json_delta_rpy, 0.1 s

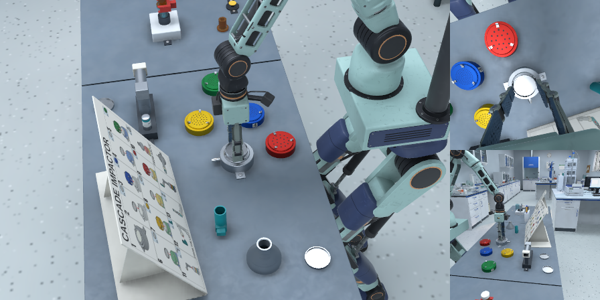R 403 78 861, 0 0 -100, 0 100 0, 57. Base. Camera 552 1170 2068, -7 -66 -74, -99 15 -3

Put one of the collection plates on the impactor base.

{"arm": {"position": {"x": 0.1, "y": 0.0, "z": -0.9}, "grip": 0.34}}
